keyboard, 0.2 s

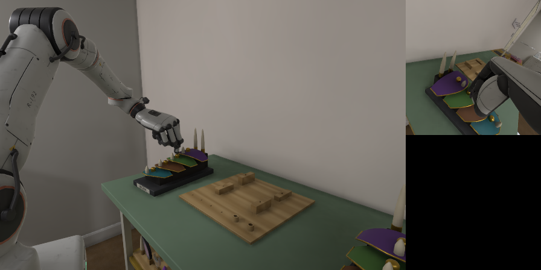R -112 260 895, 28 95 11, 88 -22 -42, 0, tips 30 63 114, 24 68 176, 9 62 106, -15 57 94, -31 55 85. Camera 379, 0 22 98, 100 1 0

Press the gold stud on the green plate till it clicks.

> d4 r26 w5 index 0 2 0
